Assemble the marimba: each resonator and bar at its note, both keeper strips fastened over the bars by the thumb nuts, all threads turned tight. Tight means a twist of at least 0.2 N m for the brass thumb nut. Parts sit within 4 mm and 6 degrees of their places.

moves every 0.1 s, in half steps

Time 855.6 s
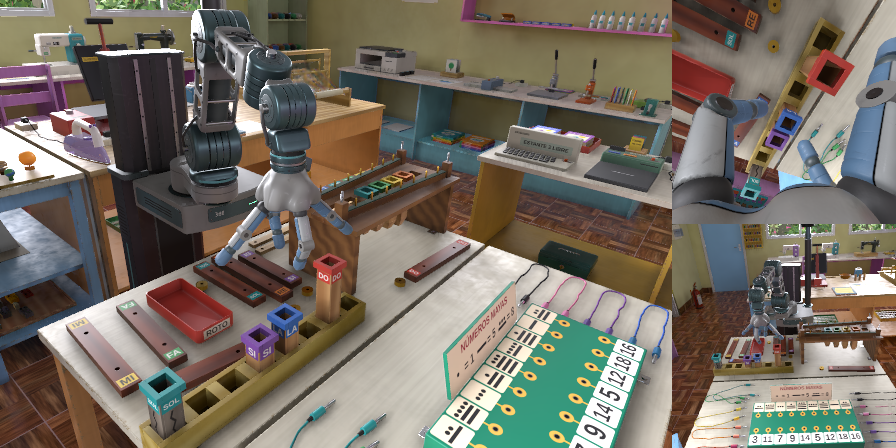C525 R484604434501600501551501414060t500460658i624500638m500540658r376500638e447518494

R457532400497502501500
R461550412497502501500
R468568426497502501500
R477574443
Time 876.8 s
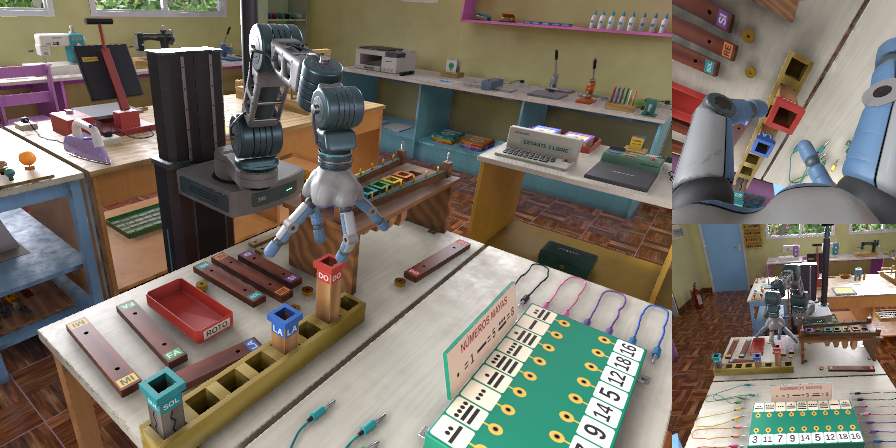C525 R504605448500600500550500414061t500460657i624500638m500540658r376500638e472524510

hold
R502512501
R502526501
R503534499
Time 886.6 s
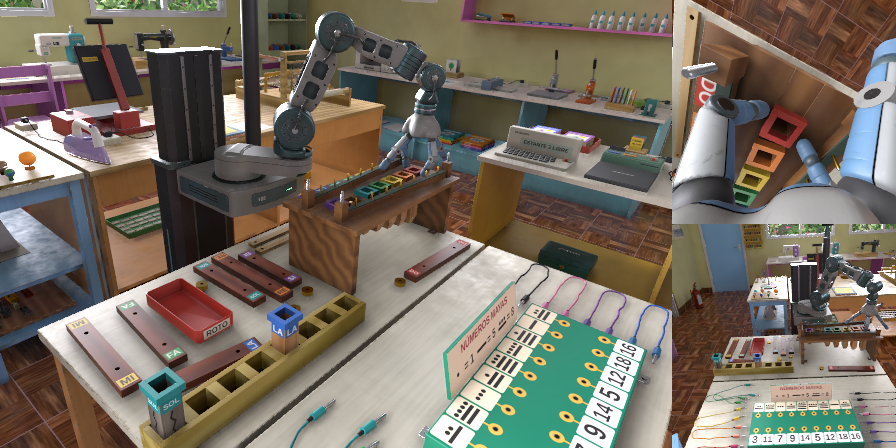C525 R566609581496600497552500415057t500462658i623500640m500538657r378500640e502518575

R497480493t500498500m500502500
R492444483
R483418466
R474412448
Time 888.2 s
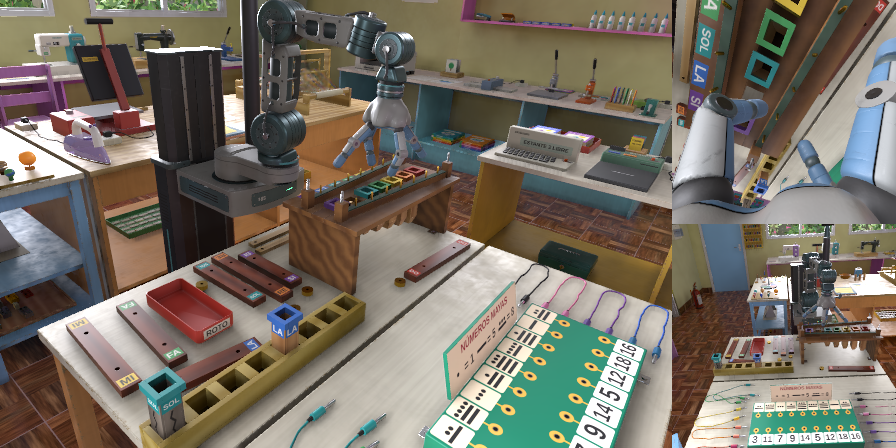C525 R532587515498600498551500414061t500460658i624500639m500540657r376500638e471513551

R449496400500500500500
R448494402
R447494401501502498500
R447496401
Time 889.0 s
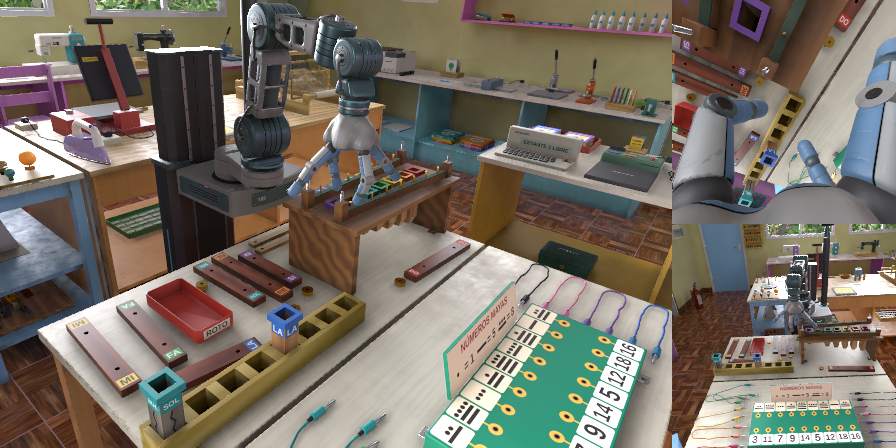C525 R511589474498600500551501414061t500460658i624500639m500540657r376500638e468515532

R454550412498502499500
R455554413
R455554413
R454554412
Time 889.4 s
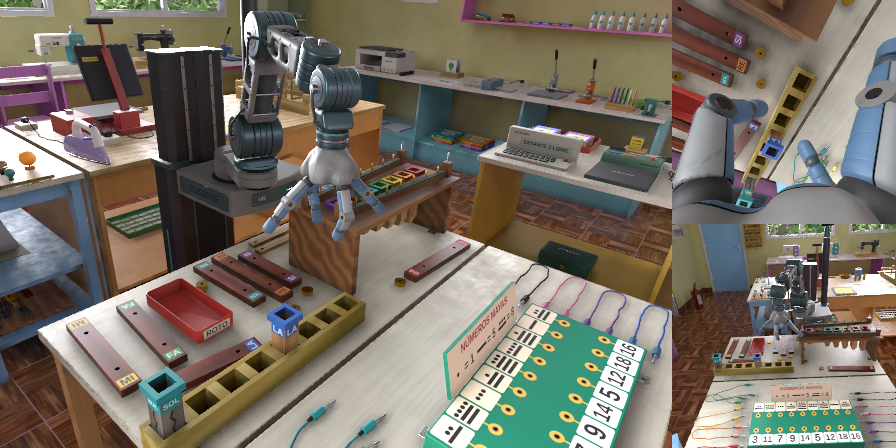C525 R501601455499600500550501414061t500460658i624500639m500540657r376500638e468519519

R454554412499500497500
R455554413
R455554413
R455554413
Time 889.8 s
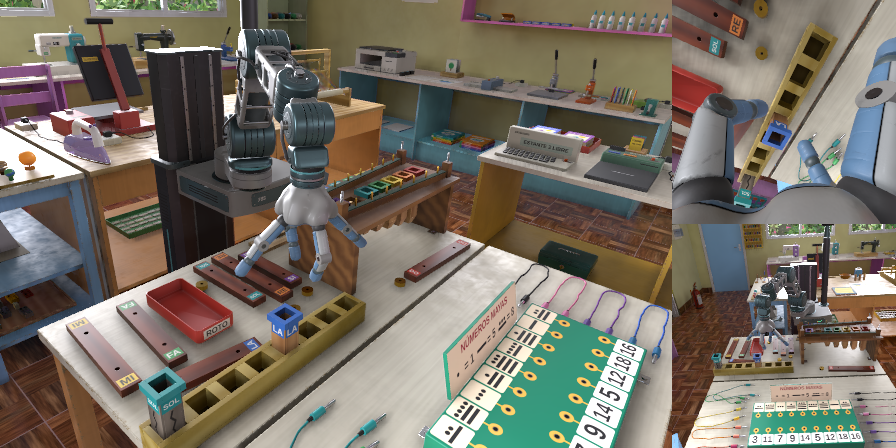C525 R492612437500600500550501414061t500460658i624500639m500540657r376500638e466526503

R457550419
R464542430498502499500
R476528452
R489512479
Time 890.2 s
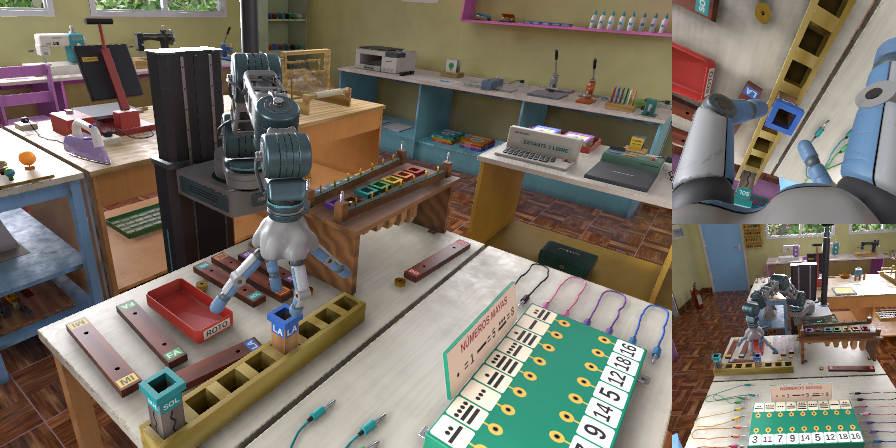C525 R485620424500600500550500413061t500460658i624500639m500540657r376500638e464536491

hold
R502498501
hold
R502502501
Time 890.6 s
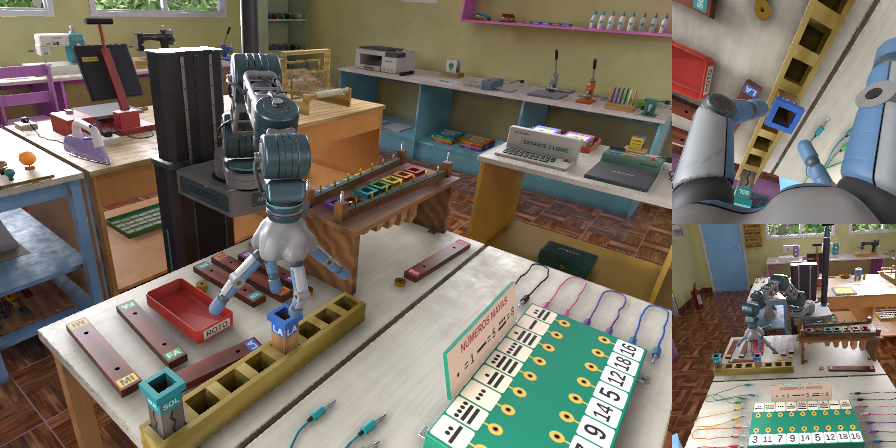C525 R485620424500600500550500413061t500460658i624500639m500540657r376500638e464537491

R502512501
R502524501500498500500
R500534500
R500534500
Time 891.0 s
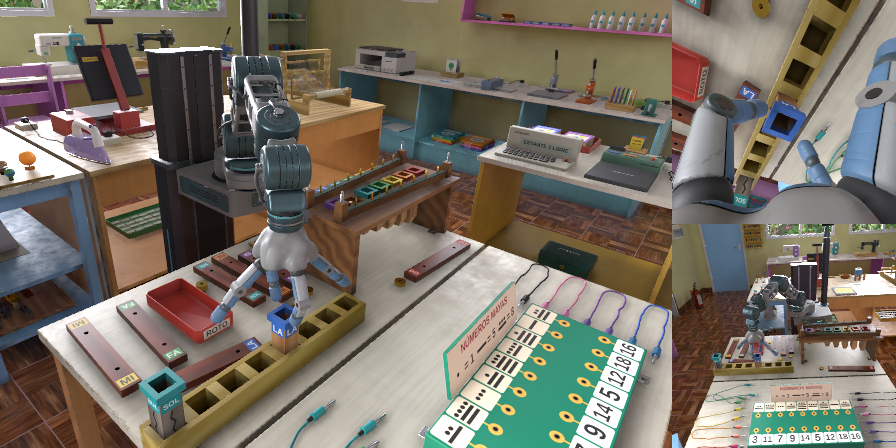C525 R485625424500600500551500414061t500460658i624500639m500540657r376500638e464538490

R500528500
R500520500
R500512500500500500500
R500504500
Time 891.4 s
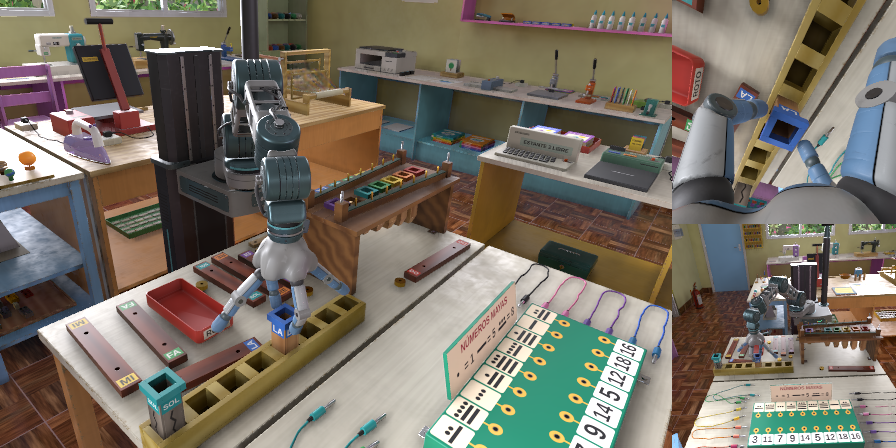C525 R485629424500600500550500414061t500460658i624500639m500540657r376500638e465539489

hold
hold
Rt500506500m500495500
hold
Rt500506500m500495500
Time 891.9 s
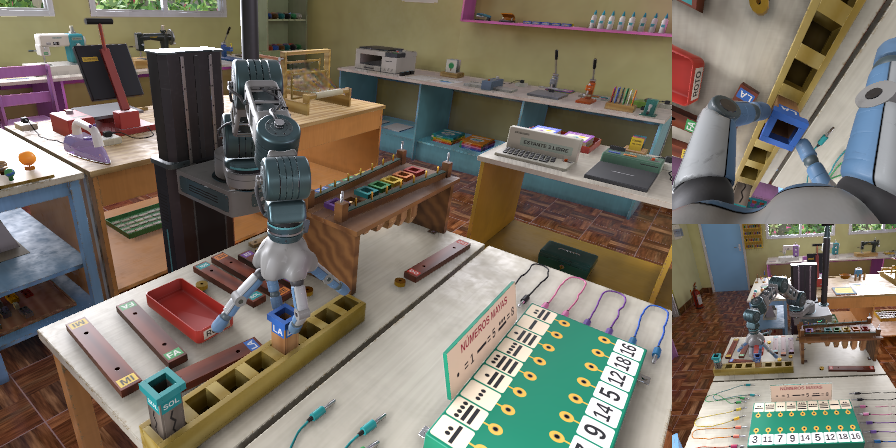C525 R485629424500600500550500414051t500465658i624500639m500536657r376500638e465539489

Rt500506500m500495500
Rt500506500m500495500
Rt500502499m500498499
Rt500504498i499500501m500492497r501500501
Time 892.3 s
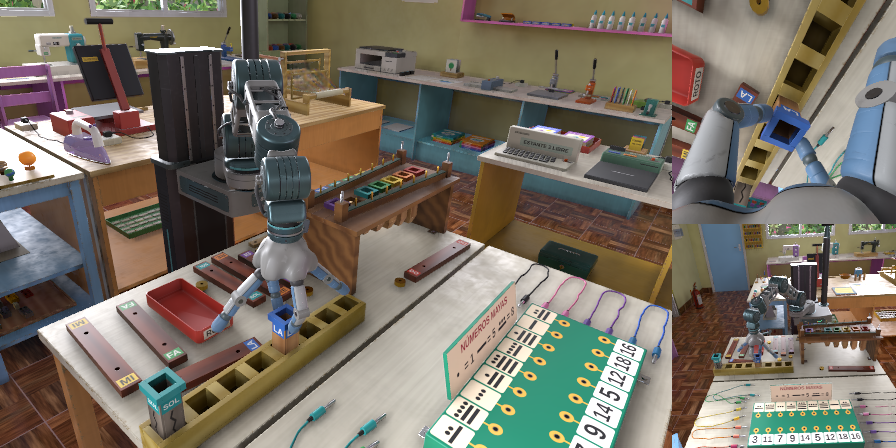C525 R485629424500600500550500414047t500468658i624500639m500534658r376500638e465539489

Rt500508496i496500504m500486494r503500503
Rt500510496i493500506m500484494r506500505
Ri493500506r507500505
Ri493500506r507500505
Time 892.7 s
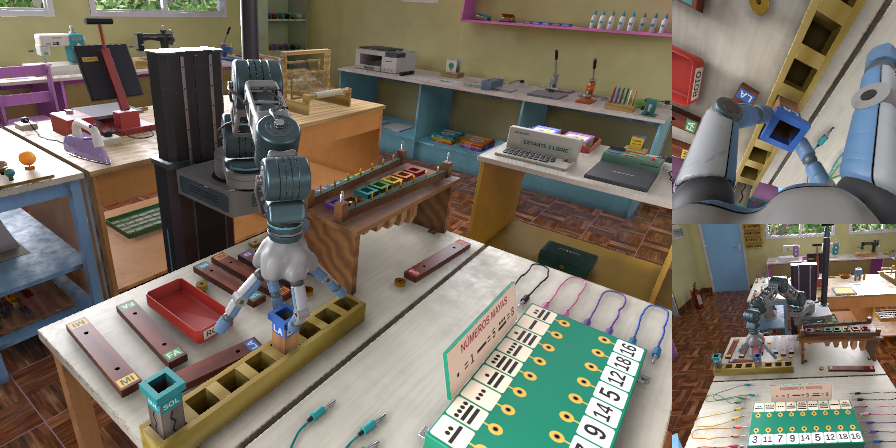C525 R485629424500600500550500414044t500470657i617500644m500533657r383500643e465539489

Ri493500505r507500505
Ri494500504r506500504
Ri495500503r506500504
R500484500i493500504r505500504
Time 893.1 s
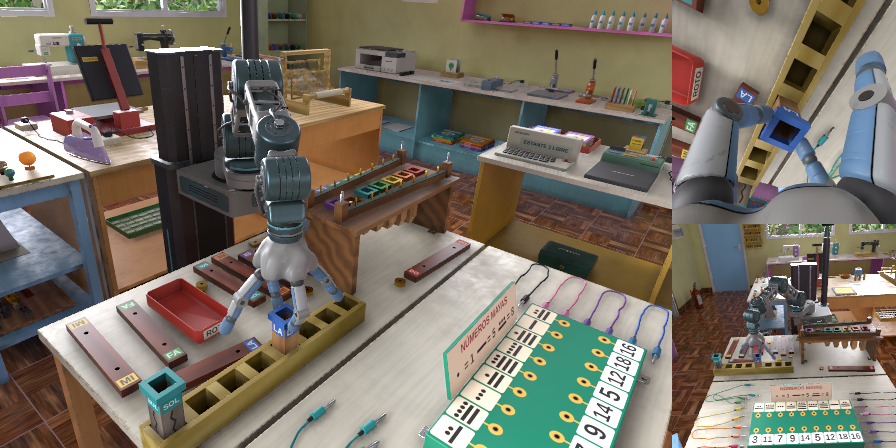C525 R485629424500600500550500414044t500470657i609500650m500533657r390500648e465539489

R500458500i493500504r504500503
R502430504i493500504r505500503
R503408511i493500504r507500504
R507402526
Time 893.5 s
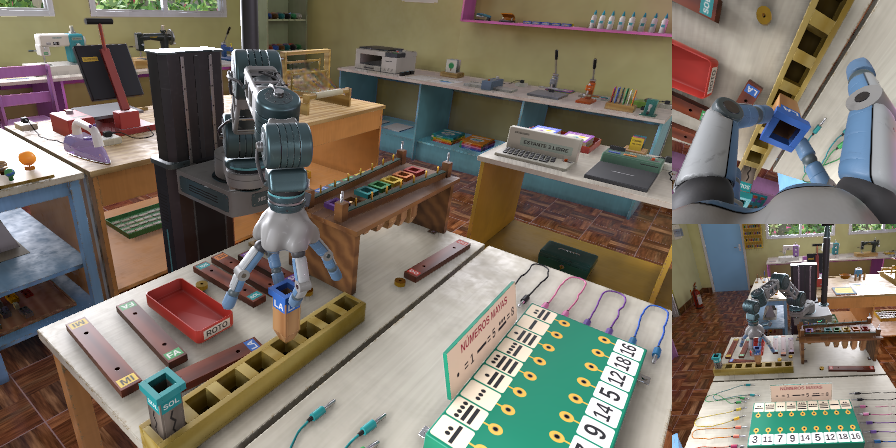C525 R485613425500600500550499414044t500470657i601500654m500533657r396500652e464535492

R515406545
R522416563502498501500i498500501r505500503
R528426576e496452563
R529432582502498501500
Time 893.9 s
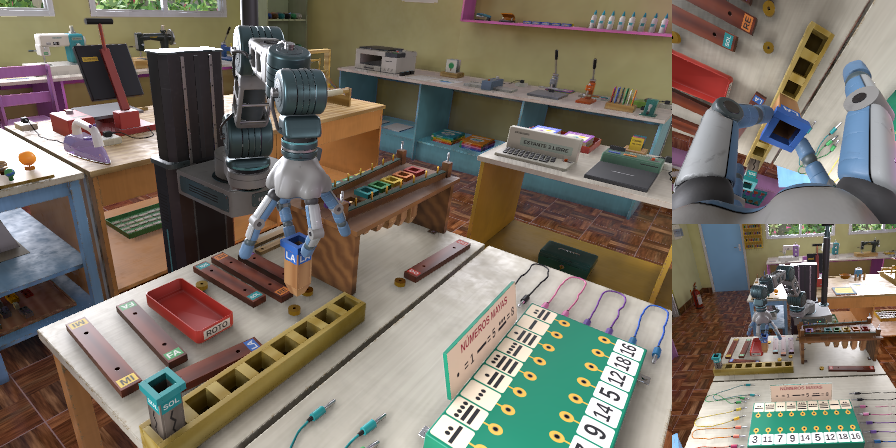C525 R490596439500600499551500414044t500470657i599500655m500533657r401500655e463525504

R526434582
R528434584503498499500
R528434584
R527434581500498500500
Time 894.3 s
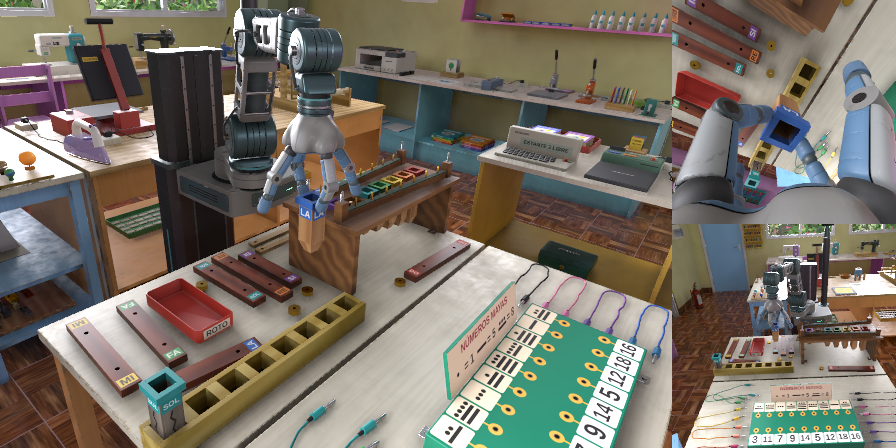C525 R495582456500600500552499415044t500470657i599500656m500533657r402500655e462517519

R529434582500496500500
R531434583
R526434582
R527434581502498501500
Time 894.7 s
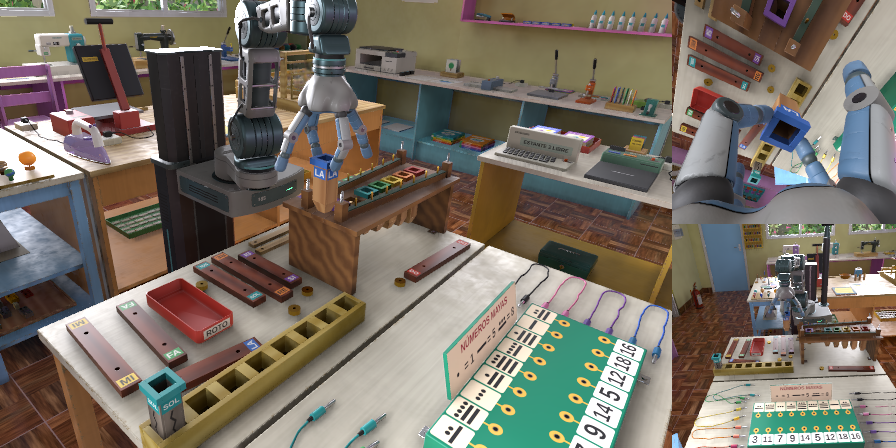C525 R501568473501600499553499415044t500470657i599500656m500533657r402500655e461514532

R529434582
R530442585502498501500
R533454591
R534474597502498501500
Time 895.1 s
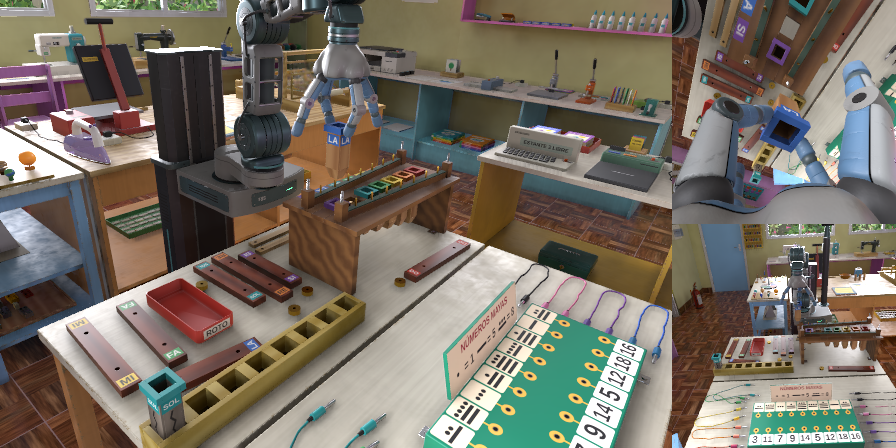C525 R507557492500600499554499416044t500470657i599500656m500533657r402500655e461513542

R535498599
R532526593503498499500
R528554584503496499500
R523570576
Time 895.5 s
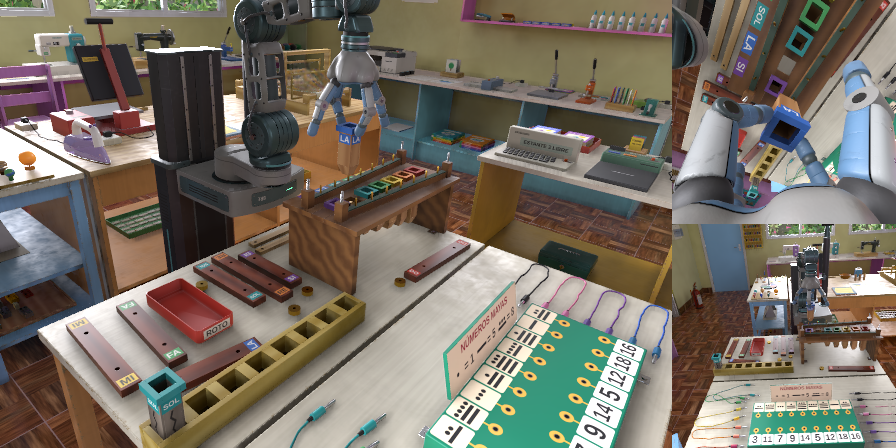C525 R514564511500600500556500417044t500470657i599500656m500533657r402500655e458513552

R524576571
R522572563
R518564551500498500500
R510546532
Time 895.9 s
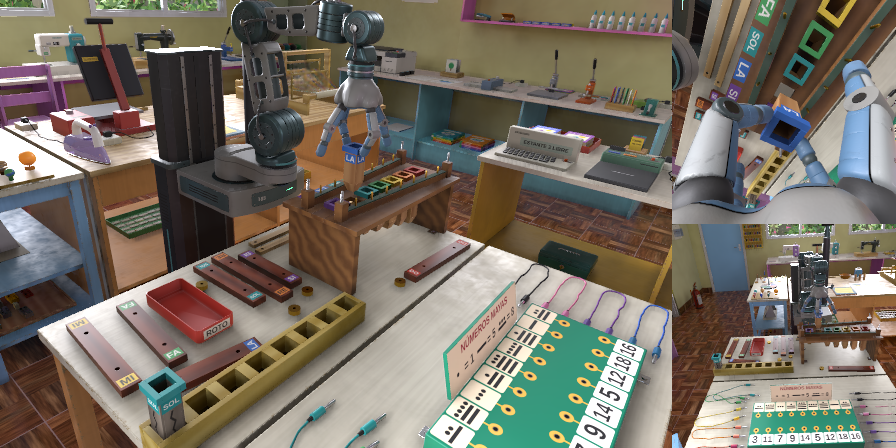C525 R518579523500600500557500418044t500470657i599500656m500533657r402500655e455514558

R503522514
hold
hold
hold
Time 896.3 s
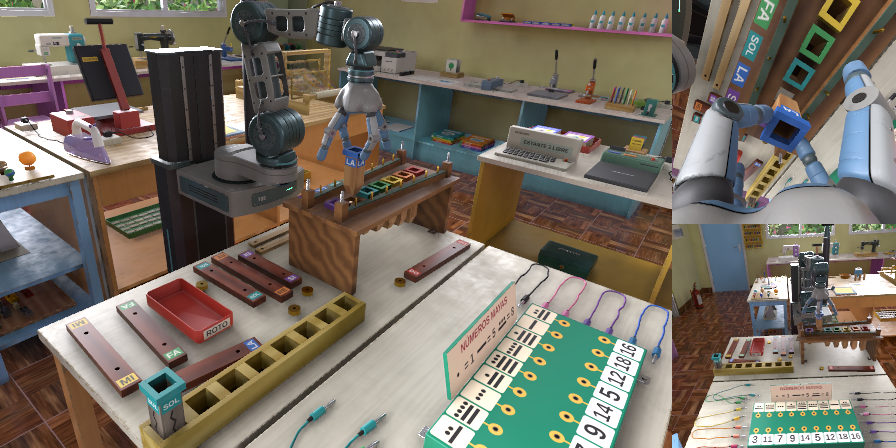C525 R518581524500600500557500418044t500470657i599500656m500533657r402500655e455514559

R501512498
R500526496
R500536496
R498538499
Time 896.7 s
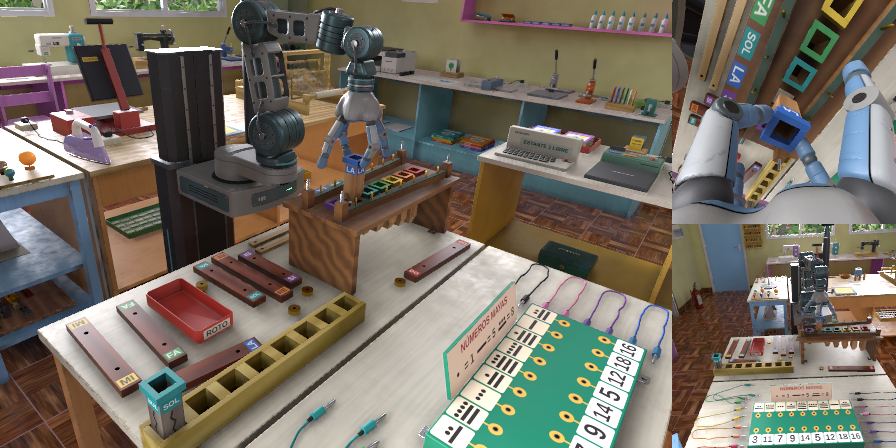C525 R518586523500600500557500418044t500470657i599500656m500533657r402500655e455514558

R497540501i499500500m500484494r501500500
R497544501501502498500
R498552499502504497500
R498560499503504495500
